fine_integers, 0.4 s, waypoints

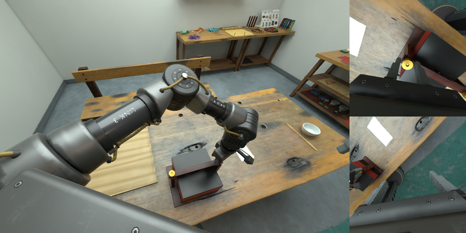R 433 -461 1209, 0 0 -100, 0 -100 0, 110. L 432 -117 954, 0 0 -100, -75 66 0, 37. Base. Head 16 48. Camera 126 21 1549, 64 18 -74, 27 -96 0
43303,-46141,120916,-31410,4,0,11000,43194,-11653,95382,12995,-28576,-48,3716,0,0,0,2784,8367

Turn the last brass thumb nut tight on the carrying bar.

43289,-46152,120910,-31413,4,-2,11000,43221,-11619,95390,24612,-19463,-26,3716,19,20,-5,2781,8367
